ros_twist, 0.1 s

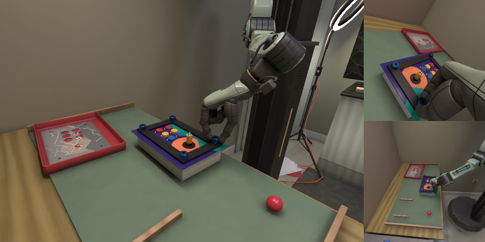R 409 402 896, 1 1 -100, 74 -67 0, 7, tips 20 39 149, 21 74 150, 9 54 76, -13 51 68. Base. Camera 647 860 1166, -26 -87 -41, -96 27 3

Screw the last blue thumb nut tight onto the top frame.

twist: {linear: {x: 0.000, y: 0.000, z: 0.000}, angular: {x: 0.04, y: 0.01, z: -1.30}}
gripper: {position: 0.000}
thumb: {thumb_x: 0.000, thumb_y: 0.000, thumb_z: 0.000}
index: {index_x: 0.000, index_y: 0.000, index_z: 0.000}
middle: {middle_x: 0.000, middle_y: 0.000, middle_z: 0.000}
ring: {ring_x: 0.000, ring_y: 0.000, ring_z: 0.000}
cmd_vel: {linear: {x: 0.000, y: 0.000}, angular: {z: 0.00}}
